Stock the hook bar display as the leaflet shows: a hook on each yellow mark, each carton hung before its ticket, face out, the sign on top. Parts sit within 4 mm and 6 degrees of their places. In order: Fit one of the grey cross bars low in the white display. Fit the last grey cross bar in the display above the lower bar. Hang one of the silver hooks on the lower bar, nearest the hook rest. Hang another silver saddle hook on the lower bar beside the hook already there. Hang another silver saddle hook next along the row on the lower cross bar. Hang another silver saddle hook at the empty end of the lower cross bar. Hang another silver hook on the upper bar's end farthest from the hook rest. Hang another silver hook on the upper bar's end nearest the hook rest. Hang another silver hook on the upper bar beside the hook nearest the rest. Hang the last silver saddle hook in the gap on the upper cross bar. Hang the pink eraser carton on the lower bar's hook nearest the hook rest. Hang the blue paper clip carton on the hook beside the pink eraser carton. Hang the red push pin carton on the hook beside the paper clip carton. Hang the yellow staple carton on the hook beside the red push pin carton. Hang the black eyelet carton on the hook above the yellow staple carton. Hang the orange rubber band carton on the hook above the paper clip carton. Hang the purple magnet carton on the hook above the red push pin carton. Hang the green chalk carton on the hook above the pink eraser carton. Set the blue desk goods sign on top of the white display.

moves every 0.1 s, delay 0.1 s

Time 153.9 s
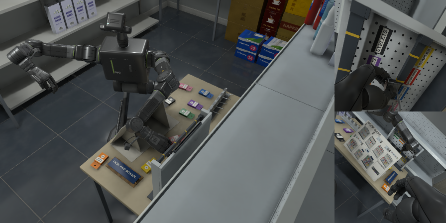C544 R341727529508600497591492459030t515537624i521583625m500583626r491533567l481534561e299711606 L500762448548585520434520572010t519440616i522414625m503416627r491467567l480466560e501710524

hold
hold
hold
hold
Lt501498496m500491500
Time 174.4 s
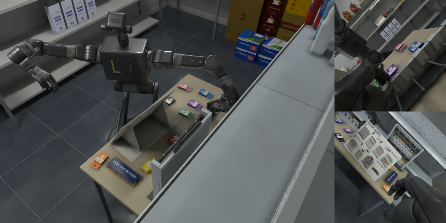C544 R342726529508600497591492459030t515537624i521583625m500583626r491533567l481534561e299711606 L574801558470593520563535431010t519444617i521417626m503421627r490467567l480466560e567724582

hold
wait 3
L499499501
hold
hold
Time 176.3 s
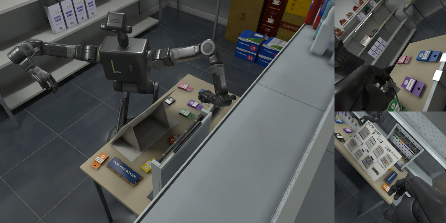C544 R342726529508600497591492459030t515537624i521583625m500583626r491533567l481534561e299711606 L556781559471593525532533411010t519445617i522417626m503422627r490467567l480466560e560698581

L466488488498520504500e485482482
L467490486498520504500e484485479
L468491485498520504500e487491480
L469492483498520504500e488495481
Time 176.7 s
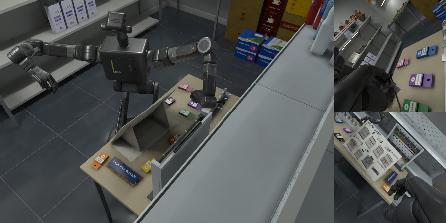C544 R342726529508600497591492459030t515537624i521583625m500583626r491533567l481534561e299711606 L542777554474592529504531405010t519445617i522417626m503422627r490467567l480466560e555692575

L471493482498519503500e487495479
L473494481498519503500e485495477
L474494481497520504500e482494477
L476495480498520504500
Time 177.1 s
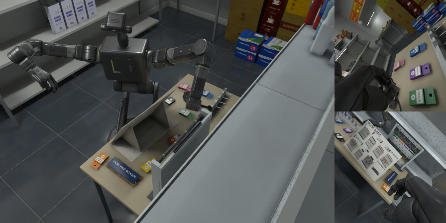C544 R342726529508600497591492459030t515537624i521583625m500583626r491533567l481534561e299711606 L531774547479592533477528407010t519445617i522417626m503422627r490467567l480466560e550690566

L477496480498520503500
L480495480498520503500
L482496480497520504500e486499483
L485495480497520504500e487500485
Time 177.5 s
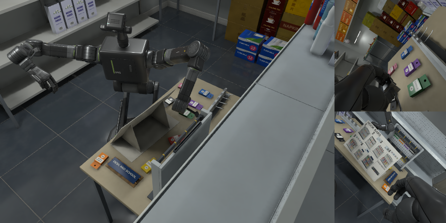C544 R341726529508600497591492459030t515537624i521583625m500583626r491533567l481534561e299711606 L522773539485592536450525417010t519445617i522417626m503422627r490467567l480466560e541688557

L488495481498520503500e487499487
L491495482498520503500e486497489
L493495482498520503500
L495493483497520504500
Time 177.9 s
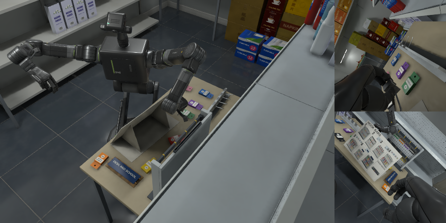C544 R341727529508600497591492459030t515537624i521583625m500583626r491533567l481534561e299711606 L518771531491592537429520433010t519445617i522417626m503422627r490467567l480466560e536687551

L498493485497520504500
L502492487497519503500
L505491488498520503500
L508489489498520504500
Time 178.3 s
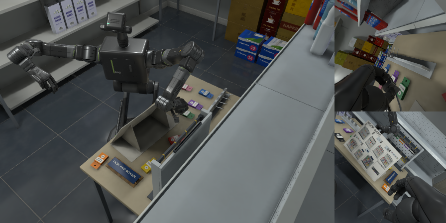C544 R341726529508600497591492459030t515537624i521583625m500583626r491533567l481534561e299711606 L517769525496593536412514454010t519445617i522417626m503422627r490467567l480466560e533686551

L510489491498519504500
L512490494498517503500
L511491496498514503500
L507494499
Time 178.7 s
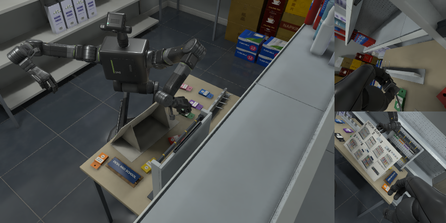C544 R341726529508600497591492459030t515537624i521583625m500583626r491533567l481534561e299711606 L521765521500594534403508478010t519445617i522417626m503422627r490467567l480466560e536684555

hold
hold
L500500500500500499500
hold
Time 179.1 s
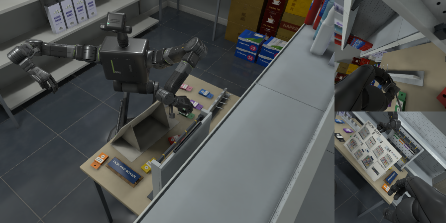C544 R341726529508600497591492459030t515537624i521583625m500583626r491533567l481534561e299711606 L522764521500594533402507482010t519445617i522417626m503422627r490467567l480466560e537684557

hold
L501499501 B503499495
B511495482
B522490464
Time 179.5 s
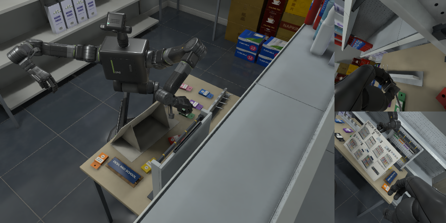C544 R340726530508600496591492458030t515537624i521583625m500583626r491533567l481534561e299711606 L521764520501594533402507483010t519445617i522417626m503422627r490467567l480466560e537684556

B531486448
B536484441
B535484441
B531486448
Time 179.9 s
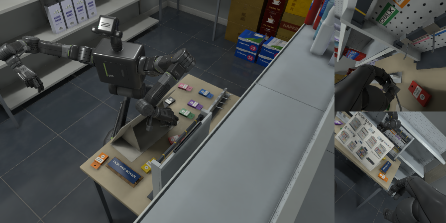C544 R319727532507600496583492445030t515537624i521583625m500583626r491533567l481534561e291711614 L496764494507594533400508498010t519445617i522417626m503422627r490467567l480466560e520684531

B522490462
B511495481
hold
hold
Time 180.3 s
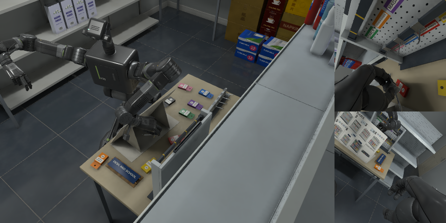C544 R305727537507600495577491437030t515537624i521583625m500583626r491533567l481534561e285711622 L478764482510594532401508508010t519445617i522417626m503422627r490467567l480466560e503683513

hold
hold
hold
hold
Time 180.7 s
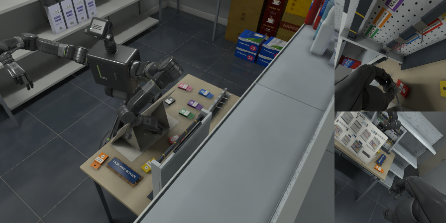C544 R307726537507600495577492437030t515537624i521583625m500583626r491533567l481534561e285711622 L480764483510594532401508508010t519445617i522417626m503422627r490467567l480466560e503684513

hold
hold
L504495497499505501500
L506491492498510502500
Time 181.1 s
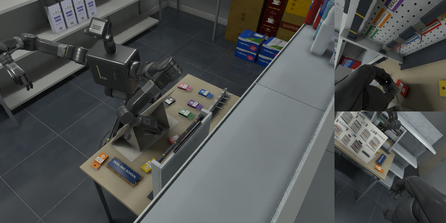C544 R307726537507600495577492437030t515537624i521583625m500583626r491533567l481534561e285711622 L480764482510594532401508508010t519445617i522417626m503422627r490467567l480466560e503684513

L508487487497515502500
L510486483496518502500
L511486479495519501500
L511487475495519501500
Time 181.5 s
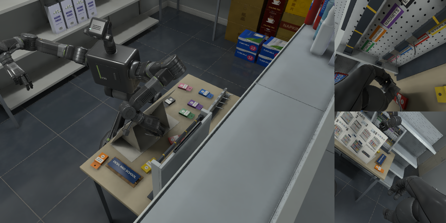C544 R307726537507600495577492437030t515537624i521583625m500583626r491533567l481534561e285711622 L483759476513596525404506528010t519445617i522417626m503422627r490467567l480466560e507683517

L511489470494519500500
L511491466493519500500
L510495461493519499500
L509498456492518497500
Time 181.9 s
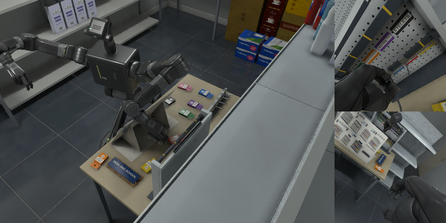C544 R307726537507600495577492437030t515537624i521583625m500583626r491533567l481534561e285711622 L487756463518597514415508552010t519445617i522417626m503422627r490467567l480466560e512684520

L507503451490517496500
L504508450488516495500
L500512452488515495500e493511485
L497515457487514494500
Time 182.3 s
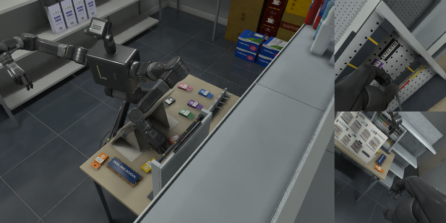C544 R307726537507600495577492437030t515537624i521583625m500583626r491533567l481534561e285711622 L490757444525597496430521568010t519445617i522417626m503422627r490467567l480466560e512686517

L496514468488511495500
L495511479491509496500
L497506489494505498500
hold
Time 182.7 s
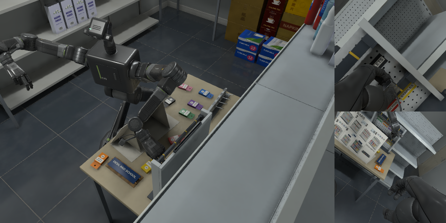C544 R307726537507600495577492437030t515537624i521583625m500583626r491533567l481534561e285711622 L488763431529593480442534574010t519445617i522417626m503422627r490467567l480466560e508690512

hold
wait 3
L501499501
L502499501
hold
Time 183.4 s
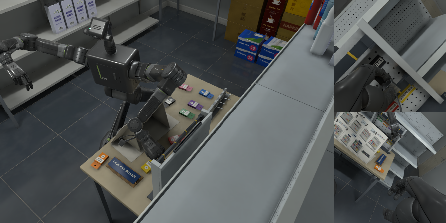C544 R307726537507600495577492437030t515537624i521583625m500583626r491533567l481534561e285711622 L488763430529593478442536574010t519445617i522417626m503422627r490467567l480466560e508690511

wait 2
L501499500
L503500499501500500500
L505501498
L505501497501500501500
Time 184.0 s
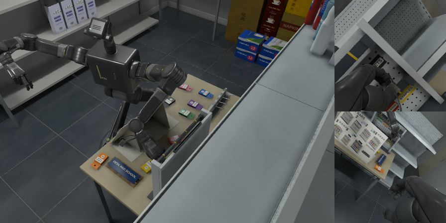C544 R307726537507600495577492437030t515537624i521583625m500583626r491533567l481534561e285711622 L489763430529593478442535574010t519445617i522417626m503422627r490467567l480466560e508690511

L505501497
L505500497
L505500497500499500500
L505501497
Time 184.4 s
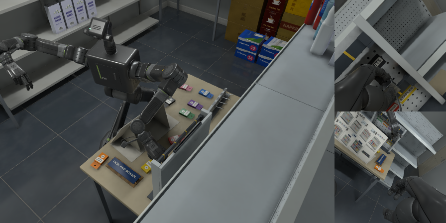C544 R307726537507600495577492437030t515537624i521583625m500583626r491533567l481534561e285711622 L491764429528594479442534574010t519445617i522417626m503422627r490467567l480466560e509691511

L504502498
L504503498
L503504499
L502505500500500500500
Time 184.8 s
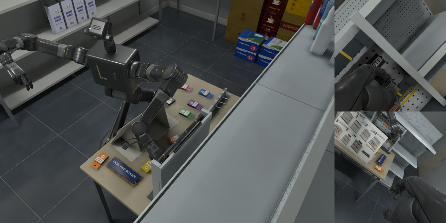C544 R307726537507600495577492437030t515537624i521583625m500583626r491533567l481534561e285711622 L492765427528594480441534574010t519445617i522417626m503422627r490467567l480466560e509692511

L502506500
L502507500
L501506500
L501506500
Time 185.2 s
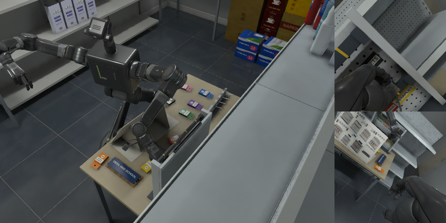C544 R307726537507600495577492437030t515537624i521583625m500583626r491533567l481534561e285711622 L492767427528594480442534574010t519445617i522417626m503422627r490467567l480466560e508693510

L501506501
L501506501
L501506501
hold
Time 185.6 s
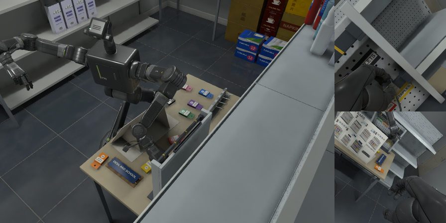C544 R307726537507600495577492437030t515537624i521583625m500583626r491533567l481534561e285711622 L492770427528594480441534574010t519445617i522417626m503422627r490467567l480466560e508694509

hold
hold
Lt498506503i500492499m500492500
Lt498510505i500490500m500491501
Lt497513506i499490499m500490501
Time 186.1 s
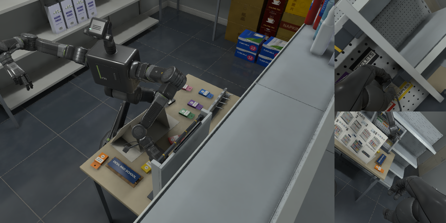C544 R307726537507600495577492437030t515537624i521583625m500583626r491533567l481534561e285711622 L492771428528594480441534574012t519445618i522416626m503421627r490467567l480466560e508694509

Lt498508504i500494500m500493500
Lt499506502m500493499
L501501501t499503501i501500501m500494499
Lt500501499i500501500m499494498
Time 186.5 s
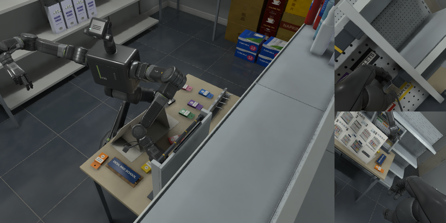C544 R307726537507600495577492437030t515537624i521583625m500583626r491533567l481534561e285711622 L492770427528594479441534574026t518451621i522405626m503414628r490467567l480466560e508694509

Lt500500499m499494499
Lm499494499
Lt501497498m498494501
Lt501497499m499496501
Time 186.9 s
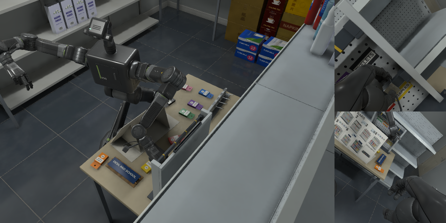C544 R307726537507600495577492437030t515537624i521583625m500583626r491533567l481534561e285711622 L492771428528594480442534574026t518450619i522406626m503413626r490467567l480466560e508694509

Lt501498500m499498501
Lt500500501m499498501
L501495501m500498501
L500487502m500498501
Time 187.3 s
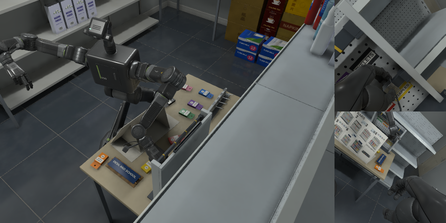C544 R307726537507600495577492437030t515537624i521583625m500583626r491533567l481534561e285711622 L492771428529594479442534574024t518448619i522406626m502412628r490467567l480466560e508694509

L494481506
L485481513m501499500e500491506
L480482523503498500500m501500498
L481481532506494499500t500499500
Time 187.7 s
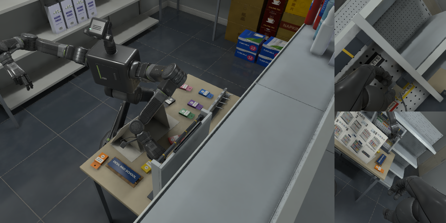C544 R307726537507600495577492437030t515537624i521583625m500583626r491533567l481534561e285711622 L488765431528594480441534574025t518448619i522406626m503411628r490467567l480466560e508691511

L489479540509489499500i499499500m501500498
L497481545511485499500
L503484547511483500500
L506487546509481500500t499500500
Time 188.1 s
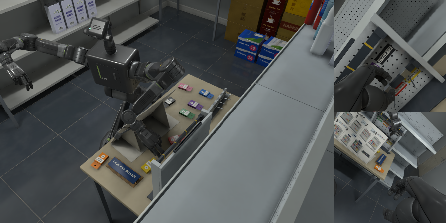C544 R307726537507600495577492437030t515537624i521583625m500583626r491533567l481534561e285711622 L485757447531595496431526567024t518448619i521405626m504411626r490467567l480466560e506685514

L507491544507480500500e503494507
L507496542506480500500
L506500540505480500500
L504504538504479500500
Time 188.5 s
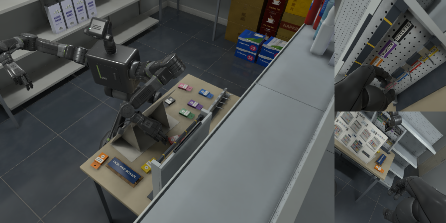C544 R307726537507600495577492437030t515537624i521583625m500583626r491533567l481534561e285711622 L487754465530595512415521549024t518447619i521405626m504411626r490467567l480466560e506681517

L502508534503479500500
L500511531503479499500
L499513527503481499500
L498512521502484499500
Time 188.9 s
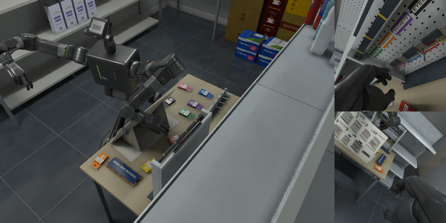C544 R307726537507600495577492437030t515537624i521583625m500583626r491533567l481534561e285711622 L487758479525594523405520524024t518447619i521405626m504411626r490467567l480466560e506681517

L498509514501489500500
L499504506500494500500
hold
hold
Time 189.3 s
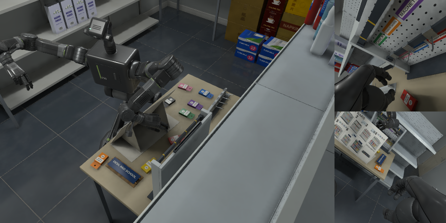C544 R307726537507600495577492437030t515537624i521583625m500583626r491533567l481534561e285711622 L486761483523594527403520512024t518447619i521405626m504411626r490467567l480466560e504682515

B499500501
B493503510
B483507527
B471512545
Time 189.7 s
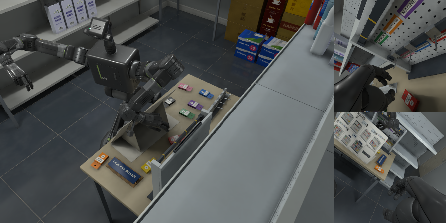C544 R308727535507600495579491439030t515537624i521583625m500583626r491533567l481534561e286711621 L489761485522593528403521510024t518447619i521405626m504411626r490467567l480466560e506682516

B463515557
B461515560
B465513554
B472511543
